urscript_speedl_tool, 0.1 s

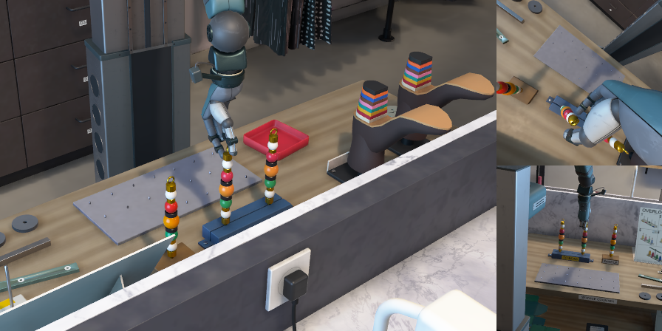R -8 849 1374, 31 80 -52, -41 60 69, 20, tips 15 23 125, 15 71 125, 7 44 74. Base. Camera 1048, 2 54 84, 100 -4 0

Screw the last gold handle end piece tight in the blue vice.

speedl(in_tool([0.007, -0.004, 0.003, 0.00, -0.74, -0.99]), a=5)
rq_move(202)
set_thumb([0.000, 0.000, 0.000])
set_index([0.000, 0.000, 0.000])
set_middle([0.000, 0.000, 0.000])
set_base([0.000, 0.000, 0.00])
